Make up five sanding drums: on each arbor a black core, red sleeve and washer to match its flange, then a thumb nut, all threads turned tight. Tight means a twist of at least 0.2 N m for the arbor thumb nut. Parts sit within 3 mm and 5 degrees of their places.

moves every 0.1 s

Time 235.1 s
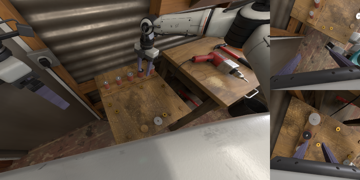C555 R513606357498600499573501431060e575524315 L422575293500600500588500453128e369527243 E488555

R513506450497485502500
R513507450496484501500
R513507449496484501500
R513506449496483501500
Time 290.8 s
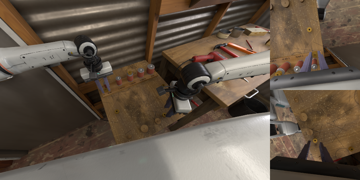C555 R542616297500600500505500600039e615529294 L456611327500600500410500457025e398535280 E488555

L495493517501483500500
L496493518500483500500e507494504
L495493519500482500500
L495492521501483500500
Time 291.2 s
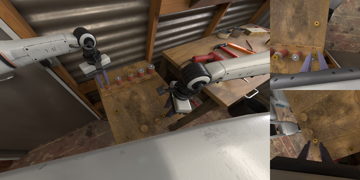C555 R542616297500600500505500600039e615529294 L454608334500600500424500435025e401533282 E488555

L494492521501484500500
L494493520500486500500
L496498515500490500500
L498502508
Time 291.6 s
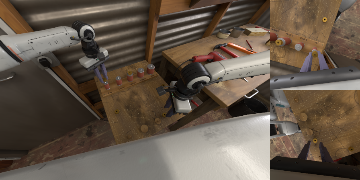C555 R542616297500600500505500600039e615529294 L452606343500600500440500420025e405533284 E488555

L500503503501499501500
hold
L500500500500500500500
hold
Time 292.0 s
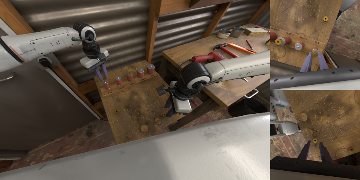C555 R542616297500600500505500600039e615529294 L452607343500600500440500420025e406533284 E488555

hold
hold
L500501500
L499503499
L499505499500503500500
